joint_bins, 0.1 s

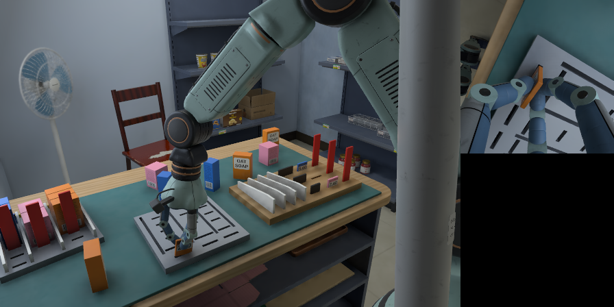R joints -33 21 110 6 37 31, 359 292 919, -2 17 -99, 100 -5 -3, 2, tips 0 -12 147, 6 4 146, -6 3 146. Torso joints 247. Base. Camera -195 536 1378, 76 -52 -40, -57 -82 -3

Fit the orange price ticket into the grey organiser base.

125 132 121 116 137 139 9 128 128 128 128 128 128 128 128 128 128 128 128 128
